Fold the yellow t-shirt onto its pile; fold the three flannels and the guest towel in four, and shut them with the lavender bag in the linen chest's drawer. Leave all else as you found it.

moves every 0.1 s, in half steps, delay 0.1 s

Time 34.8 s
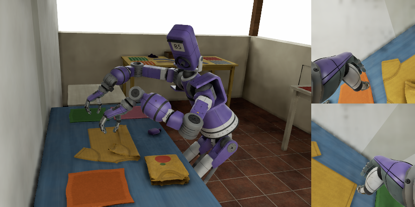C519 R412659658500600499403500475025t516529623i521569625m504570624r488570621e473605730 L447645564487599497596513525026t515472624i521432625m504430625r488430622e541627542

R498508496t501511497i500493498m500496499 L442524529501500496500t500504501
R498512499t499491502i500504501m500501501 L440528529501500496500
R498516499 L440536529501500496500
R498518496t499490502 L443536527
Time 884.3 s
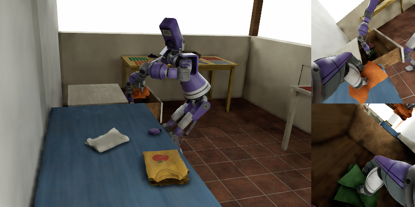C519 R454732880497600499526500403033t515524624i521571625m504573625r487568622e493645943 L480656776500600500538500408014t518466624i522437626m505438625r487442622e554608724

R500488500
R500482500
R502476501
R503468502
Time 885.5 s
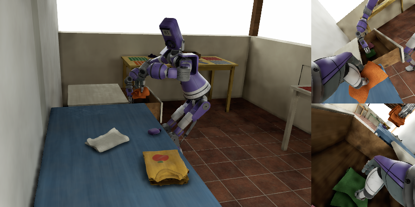C519 R455719880497600499526500403061t515509624i521585625m504585625r487585622e494639948 L480656776500600500538500408014t518466624i522437626m505438625r487442622e554608724

R502478504 L501500503
R501460510 L500500507
R502442516499500502500 L499500512
R503430521 L501500517
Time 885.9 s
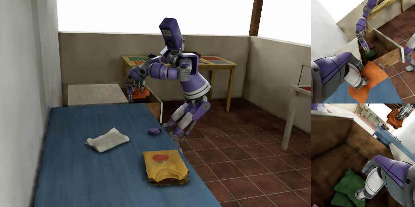C519 R455711882497600499526500403061t515509624i521585625m504585625r487585622e496634952 L480656777500600500538500408014t518466624i522437626m505438625r487442622e553608725

R502422526e515452532 L501500524
R503424528 L502500530499502502500
R501424532 L501500534
R500434536 L502498537
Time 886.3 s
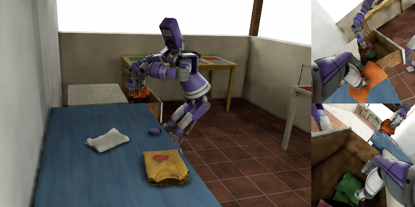C519 R456697887496600499526500403061t515509624i521585625m504585625r487585622e499627957 L480656782500600500538500407014t518466624i522437626m505438625r487442622e552608725

R496436538 L502498540
R497442541 L502500547
R493446546501502498500 L502502552501502498500
R491450554 L503504560
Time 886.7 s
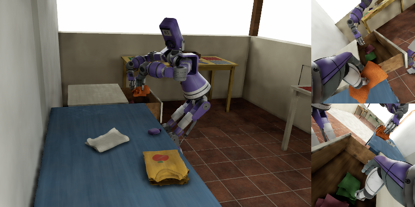C519 R455684895496600499526500403061t515509624i521585625m504585625r487585622e503620962 L481656791500600500537500407014t518466624i522437626m505438625r487442622e548608726

R488450562501502498500 L506506571501502498500e458494513
R487452566501502498500 L506506581
R485456569499504497500 L506506585500504500500
R484458571501504496500 L507510591501504498500
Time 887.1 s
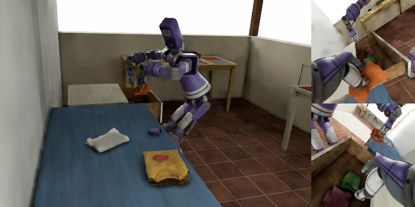C519 R453672911498600499523499403061t515509624i521585625m504585625r487585622e509613966 L482658809501600500535499406014t518466624i522437626m505438625r487442621e535608730

R486464568502504497500 L504512592
R487468563 L506512593503502499500e429498542
R488476554501502498500 L505510590503504499500
R488482547 L502512588501504498500
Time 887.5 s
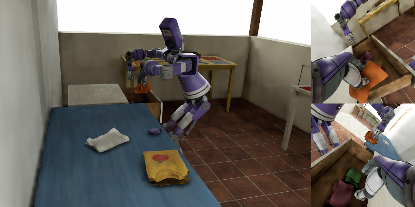C519 R450665924499600499521500402061t515509624i521585625m504585625r487585622e511611967 L483660828502600501533500406013t518466624i522437626m505438625r487442621e521608738

R491488539501504498500 L498514585501502498500
R491492532 L499514581501502498500
R493492529 L498516578501504498500e443508561
R492494526500502500500 L497518577501504498500m500510496e447508561
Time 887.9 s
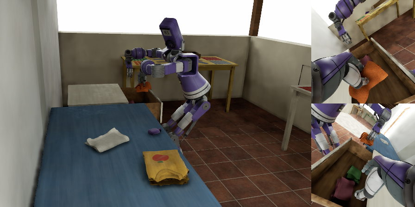C519 R448663931500600500519500402061t515509624i521585625m504585625r487585622e511611967 L483663846504600501531499405013t518466624i522437626m505438625r487443621e507610751

R492496526 L497520577503502499500e453512563
R493496524 L497522580503502499500
R494496523500502500500 L496524579501504498500
R495496518 L495526576502504497500
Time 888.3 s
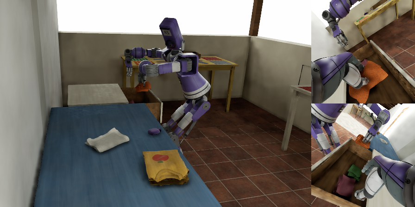C519 R447662936500600499518499402061t515509624i521585625m504585625r487585622e511611966 L483667861505600502529500404013t518466624i522437626m504438625r487443621e500612761

R496496517 L494528578
R497498512 L493528575501502498500
R496500509502502501500 L493524568501504498500e478514565
R498500506 L495522554
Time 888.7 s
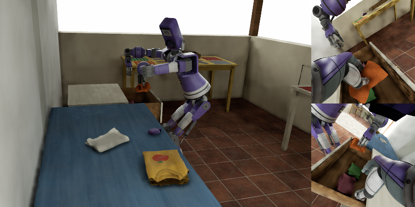C519 R446662940500600500517500401061t515509624i521585625m504585625r487585622e510611966 L482674878508600502526500404013t519466624i522437626m504439625r487443621e492618780

L495516540
R500498500 L495510526
L498504511
hold
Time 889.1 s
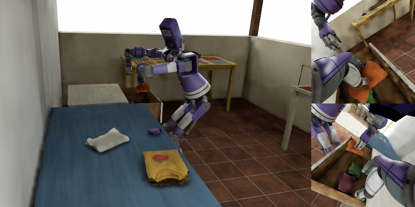C519 R446661940500600500517500401061t515509624i521585625m504585625r487585622e510611966 L481676884508600502526500403013t519466624i522437626m504439625r487443621e491619786

hold
L500500500
hold
L501500503
L499508509501502498500
L498516518
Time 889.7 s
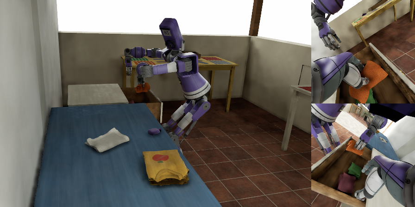C519 R446661940500600500517500401061t515509624i521585625m504585625r487585622e510611966 L481676885508600502526500403013t519466624i522437626m504439625r487443621e491620787

L497528529
L495536537e502534540
L494544542501500498500e510560543
L494548542e517574543
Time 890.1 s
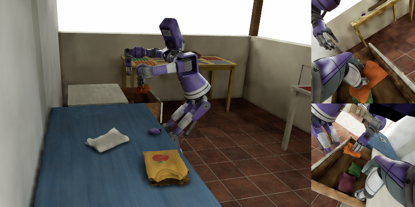C519 R446661940500600500517500401061t515509624i521585625m504585625r487585622e510611966 L480683891509600502525500403013t519466624i522437626m504439625r487443621e492628794

L496552538e523578542
L497550534500500500500e528574540
L499554526e530564534
L501554520e523544527
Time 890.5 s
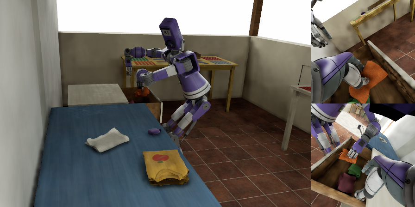C519 R446661940500600500517500401061t515509624i521585625m504585625r487585622e510611966 L479694899511599503525500403013t519466624i522437626m504439625r487443621e497643803

L502558516
L501560513e523538520
L501562510e530544520
L502558508e526536519
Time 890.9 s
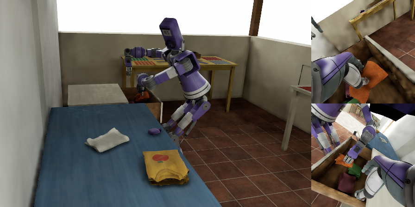C519 R446661940500600500517500401061t515509624i521585625m504585625r487585622e510611966 L479706902510599502525500403013t519466624i522437626m504439625r487443621e502651808

L502550504
L503542499
L506532492
L510528485e517522489
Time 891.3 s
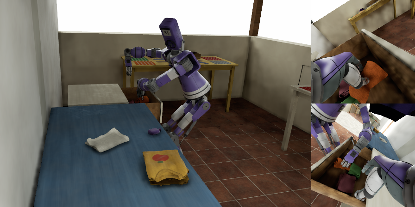C519 R446661940500600500517500401061t515509624i521585625m504585625r487585622e510611966 L480716903510599503525500403013t519466624i522437626m504439625r487443621e505655809

L511522476e522528481
L512520472e521526476
L511516473
L509514475
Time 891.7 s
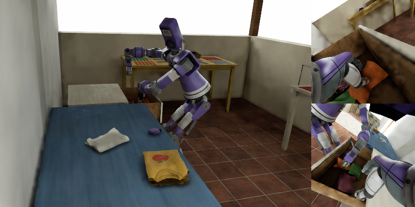C519 R446661940500600500517500401061t515509624i521585625m504585625r487585622e510611966 L482721898510599503525500403013t519466624i522437626m504439625r487443621e509660805

L509510475
L509510475
L509508475
L507506478
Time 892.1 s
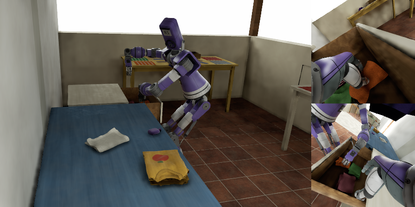C519 R446661940500600500517500401061t515509624i521585625m504585625r487585622e510611966 L484724892510599503525500403013t519466624i522437626m504439625r487443621e511662799

L506502484
L503502488
hold
hold
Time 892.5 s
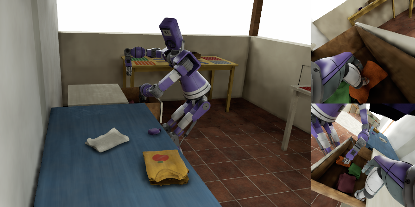C519 R446661940500600500517500401061t515509624i521585625m504585625r487585622e510611966 L485724889510599503525500403013t519466624i522437626m504439625r487443621e512662796

L500500500
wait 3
L500504500
L499508502
L499512502
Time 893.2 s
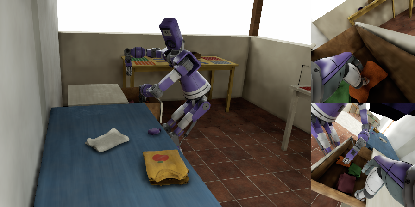C519 R446661940500600500517500401061t515509624i521585625m504585625r487585622e510611966 L485725889510599503525500403013t519466624i522437626m504439625r487443621e512662797

L499512502499500502500
L499512502
L499510502
L501510503
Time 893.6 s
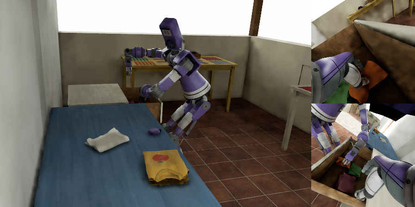C519 R446661940500600500517500401061t515509624i521585625m504585625r487585622e510611966 L485728889509600502525500403013t519466624i522437626m504439625r487443621e512663798

L501512503
L499512502
L499512502
L499510502
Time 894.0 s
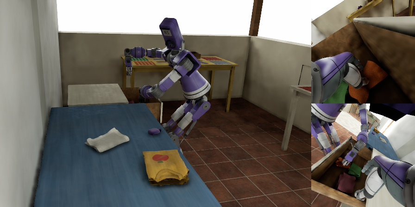C519 R446661940500600500517500401061t515509624i521585625m504585625r487585622e510611966 L485730890509600502525500403013t519466624i522437626m504439625r487443621e513664799

L499512502
L499512502
L501510503
L501512503
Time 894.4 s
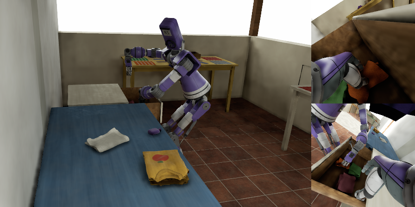C519 R446661940500600500517500401061t515509624i521585625m504585625r487585622e510611966 L485732890509600502525500403013t519466624i522437626m504439625r487443621e513664800

L499514502
L500498500
hold
hold
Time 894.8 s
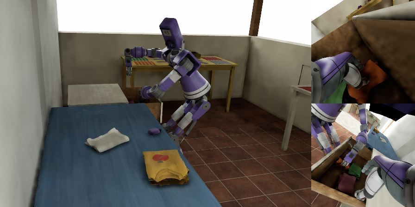C519 R446661940500600500517500401061t515509624i521585625m504585625r487585622e510611966 L485732891509600502525500403013t519466624i522437626m504439625r487444621e513664801

L501502498
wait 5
Lt499478491i499515495m500507497r501500500
Lt497492498i499506498m500502499r500496500
Lt496503500i499501500m500498500r500493501
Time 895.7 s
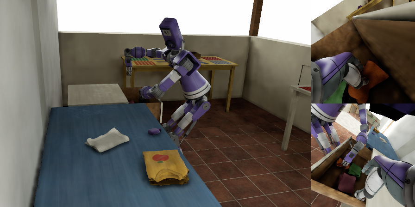C519 R446661940500600500517500401061t515509624i521585625m504585625r487585622e510611966 L485732890509600502525500403014t519466624i521437626m504439625r488443621e514664801

Lt496503501i499500500m500498500r500493500
Lt496502500i500501500r500495500
Lt496501499i500500499m500498499r500496500
Lt497501499i501499499m500497499
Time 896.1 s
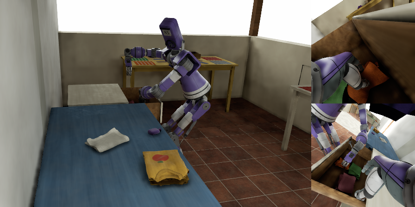C519 R446661940500600500517500401061t515509624i521585625m504585625r487585622e510611966 L485732890509600502525500403022t516472625i521435626m504436626r488435621e513664801

Lt497500499
Li500499500
Lt498501500i500497500m500497501r500498500
Li500497500m500497501
L500502500t499504500i500495500m500495501r500496500
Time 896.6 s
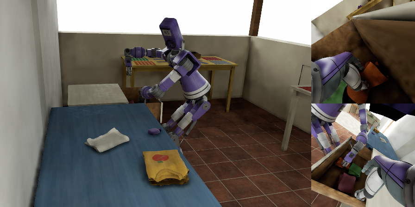C519 R446661940500600500517500401061t515509624i521585625m504585625r487585622e510611966 L485732890509600502525500403028t514475624i521432625m504432625r488432621e514664801

Li500495500m500495500
Lt500504499i500495500m500495500r500497500
Lt501504499i500495500m500495500r500496500
Lt501505499i500495500m500494500r500496500
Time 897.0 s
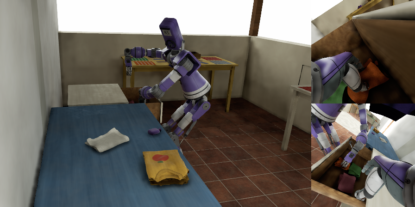C519 R446661940500600500517500401061t515509624i521585625m504585625r487585622e510611966 L485732890509600502525500403036t513478624i521427625m504427625r488429622e514664801

Lt501503500i500495500m500494500r500496500
L500502500t501503501i500494500m500493500r500495500
Lt501502501i500495500
Lt501504501i500494500m500494501r500495500
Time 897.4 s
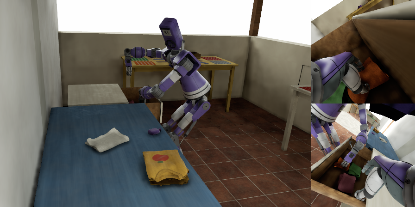C519 R446661940500600500517500401061t515509624i521585625m504585625r487585622e510611966 L485732890509600502525500403047t514483624i521421625m504421625r488424622e514664801

Lm500495500r500496500
L500502500t500504500i500496500m500494500r500494500
Lt500504500i500496500r500495500
Lt500504500i500496500m500495500r500494500
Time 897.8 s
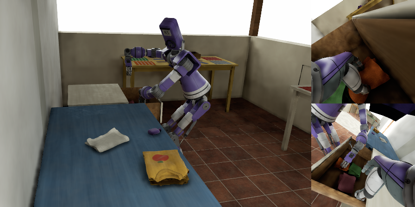C519 R446661940500600500517500401061t515509624i521585625m504585625r487585622e510611966 L485733890509600502525500403057t515487624i521415625m504415625r488417621e514665801

Lt500504500i500496500m500495501r500494500
L500502500t500504500i499496500m501495501r500494500
Lt500504500i499496500m501496500r500495500
hold
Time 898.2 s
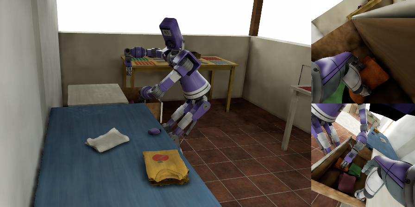C519 R446661940500600500517500401061t515509624i521585625m504585625r487585622e510611966 L485733890509600502525500403067t515492625i521410625m504409626r488410621e514665801

Li500499500m500499500
L502502501t500498500i500501500m500499500r500501500
Lt501488499i500507500m500503500r500505500
Lt501478498i500513500m500507500r500506500
L500502500t501475497i500516500m500509500r500506500
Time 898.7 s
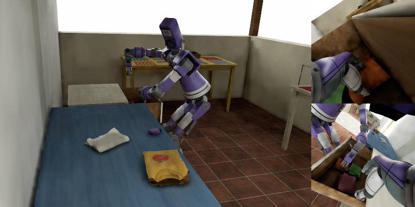C519 R446661940500600500517500401061t515509624i521585625m504585625r487585622e510611966 L485733890509600502525500403055t516483624i520415625m504411625r488412621e514665801

Lt501486498m500509500r500508500
Lt500495499i500508499m500508499r500510500
Lt500501501m500507500r500511500
Lt499503501i500503500r500509500
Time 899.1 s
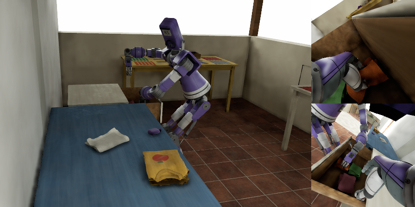C519 R446661940500600500517500401061t515509624i521585625m504585625r487585622e510611966 L485733890509600502525500403033t516471623i520426625m505422624r488422622e514665801

Lt499503501r500506500
Lm500502500r500505500
hold
Lt500501500
hold
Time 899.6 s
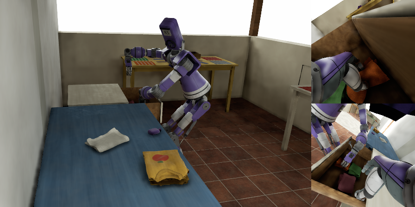C519 R446661940500600500517500401061t515509624i521585625m504585625r487585622e510611966 L485733890509600502525500403035t516476624i520427625m504425625r488429622e514665801

Lt500501500r500502500
Lt500501500i501500500r500501500
Lt499507501i501495501m500496501r500495500
L500500500499498502500t499515501i500488501m500489501r500487500
Lt500518500i500485500m500487500r500483500
L500498500i500487499m499489500r500485499
L500498500i500491499m499492500r500489499
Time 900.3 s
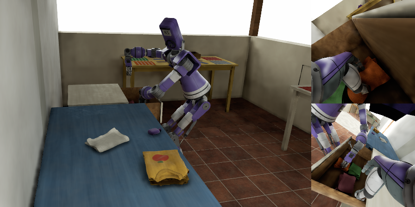C519 R446661940500600500517500401061t515509624i521585625m504585625r487585622e510611966 L485733890508600502526500403057t515489625i521417626m504415625r488418622e514665800

L499496502i500494499r500493499
L499496502
L500494500i500499500r500501500
L500494500i500502501r500503501
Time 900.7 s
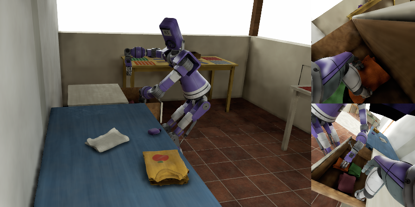C519 R446661940500600500517500401061t515509624i521585625m504585625r487585622e510611966 L485732890508600502526500403073t515495624i521408625m504408625r488407621e514665800

L500494500i500503501m500502500
L500492500
L498490499m500503500r500501500
L498486499
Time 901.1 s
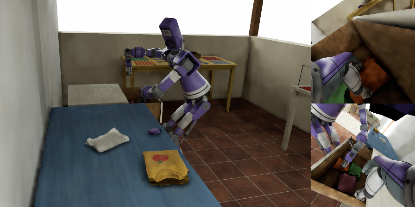C519 R446661940500600500517500401061t515509624i521585625m504585625r487585622e510611966 L485730890508600502526500403071t515496624i521410626m504409625r488409622e513664800

L498482499
L497472498
L496462495
L496456492
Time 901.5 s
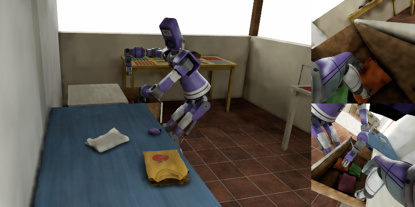C519 R446661940500600500517500401061t515509624i521585625m504585625r487585622e510611966 L484725890508600502526500403070t515496624i521410626m504411625r488410622e512663798

L494450491
L494448487
L496446481499498502500
L496440473
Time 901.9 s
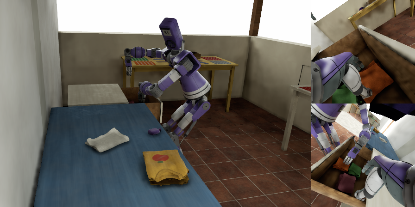C519 R446661940500600500517500401061t515509624i521585625m504585625r487585622e510611966 L483715887508600502526500403070t515496624i521410626m504411625r488410622e509659793

L496436466501496503500e486474460
L496430459499496504500
L499424451498494503500
L499422447498494503500
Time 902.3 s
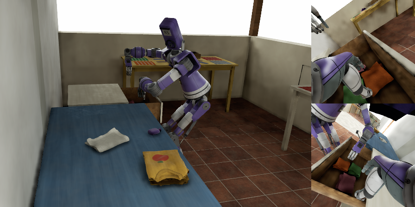C519 R446661940500600500517500401061t515509624i521585625m504585625r487585622e510611966 L482701880505600502529500404070t515496624i521410626m504411625r488410622e507654783

L496430452498494503500
L498456470
hold
hold
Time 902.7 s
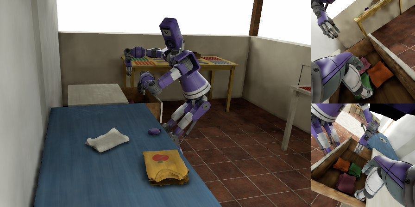C519 R446661940500600500517500401061t515509624i521585625m504585625r487585622e510611966 L482689872503600501533500405070t515496624i521410626m504411625r488410622e506650777

hold
hold
R495496489500498500500t500497500i500503500m500502500r500503499 L503490492t500504501i500497500m500496500r500497500
R488490478t500492500i500509500m500508500r500509499 L506476484499502502500t500506501i500495500m500494500r500494500
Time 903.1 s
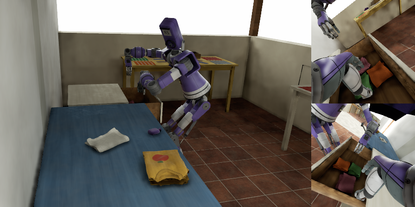C519 R446661939500600500517500402062t515508624i521585625m504586625r487586622e510611966 L482688871503600501532500405072t515496624i521410626m504410625r488409622e506650776

R484484463500496500500t500491500i500509500m500509500r500509500 L508462474t500505500
R481480453500494500500 L511454469501502503500
R476480443500492500500 L515448467501502503500
R473478436500494500500 L517444468499504502500
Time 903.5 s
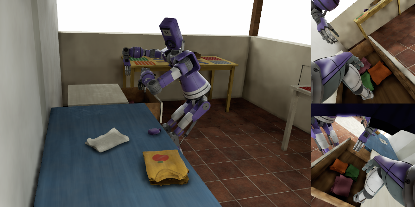C519 R441657930500600500521500402080t515500624i521594625m504594625r487595622e504613963 L484679865501600501531501405081t515501624i521405626m504405625r488404622e506645770

R474480435500494500500 L516450472499504502500
R477484434500494500500 L514454478
R476486431500494500500 L516456484500502500500e493470486
R476488431500494500500 L514460490
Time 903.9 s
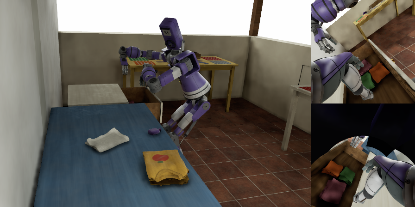C519 R436654916500600500526500403080t515499624i521594625m504594625r487595622e495616957 L487668860500600501529501404081t515501624i521405626m504405625r488404622e506640766

R477490430500494500500 L514464493498502499500
R478492432500496500500 L515468496
R481494435500496500500 L517470497500502500500
R484496441500496500500e471500468 L517476499
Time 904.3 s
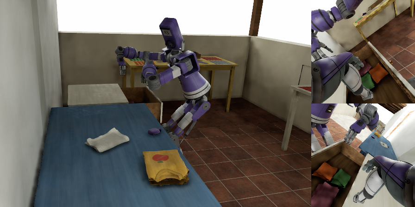C519 R431652901500600500529500404080t515499624i521594625m504594625r487595622e487618949 L491661859500600500528500404081t515501624i521405626m504405625r488404622e504636765

R488496453 L512484501
R492498468 L508490503
R497500483
R498500496
